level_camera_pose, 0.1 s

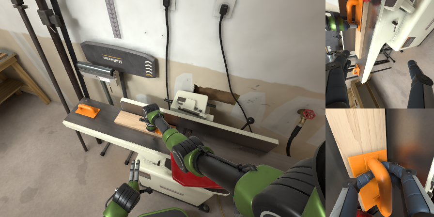R -42 899 561, 18 84 51, 28 -54 79, 1, tips 0 -8 143, 12 11 147, -12 10 146. L -132 838 221, -2 64 77, 1 77 -64, 126, tips 0 75 145, 12 -74 147, -12 -74 147. Base. Camera 948, 0 79 61, 100 0 0
R490725390518584551528446579001t500500500i500500500m500500500 L467710305498564577501577436126t500500500i500500500m500500500 B500500500

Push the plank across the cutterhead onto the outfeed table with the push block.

R482728386518585550528447580039t500463508 L467710306
